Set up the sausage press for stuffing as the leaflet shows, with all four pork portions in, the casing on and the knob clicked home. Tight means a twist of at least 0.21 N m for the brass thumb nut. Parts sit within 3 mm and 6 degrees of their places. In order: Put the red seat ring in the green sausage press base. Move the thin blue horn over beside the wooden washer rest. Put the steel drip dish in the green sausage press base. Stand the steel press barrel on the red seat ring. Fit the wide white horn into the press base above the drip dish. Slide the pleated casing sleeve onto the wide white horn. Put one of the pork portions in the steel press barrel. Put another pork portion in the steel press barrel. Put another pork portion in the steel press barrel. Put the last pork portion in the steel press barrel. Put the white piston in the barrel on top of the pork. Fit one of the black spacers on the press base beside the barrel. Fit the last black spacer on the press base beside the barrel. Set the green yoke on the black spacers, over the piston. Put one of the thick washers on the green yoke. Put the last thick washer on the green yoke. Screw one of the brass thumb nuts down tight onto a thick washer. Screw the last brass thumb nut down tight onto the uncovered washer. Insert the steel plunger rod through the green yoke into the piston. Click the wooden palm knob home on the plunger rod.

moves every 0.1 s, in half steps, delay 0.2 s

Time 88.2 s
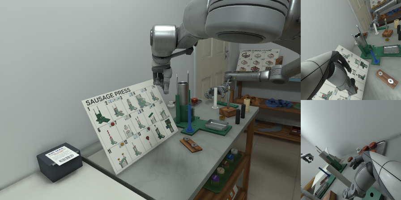C517 R604598559473521406404500527074t511506634i526596636m507596636r489543571e694563537 L510550428500600500509500400011t517469622i518430623m507453580r489457571e534489318

hold
R496500483t500503500i500498500m500497500e504498501
R491504468501500501500t501506500i500495500m500493500
R491506462t502509500i500492500m500490500
R491506462t502511500i500490500m500489500
R494504471t502511500i500489499m500489499
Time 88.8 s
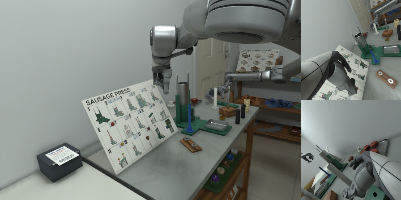C517 R603598556473521406404500527069t512508634i526594636m507593636r489543571e697564536 L510550428500600500509500400011t517469622i518430623m507453580r489457571e534489318

R496502480t501509500i500490499m500494499
R498500490t500502500i500495500m500495500
Rt500502500i500497500
Rt500502500i500499500m500498500
Rt501513498i499494499m499494498r500500498
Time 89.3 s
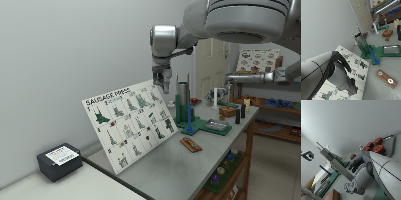C517 R601600550473521406404500527041t514522634i526579635m507580635r489543571e700566535 L510550428500600500509500400011t517469622i518430623m507453580r489457571e534489318

Rt500501500i500498500m500498500r499500500
Rt500502500i500496500m500496500r500500501
Rt500501501i500497501m500497501r500500501
Rt500503500m500495500
Rt501504500i500496500m500495500
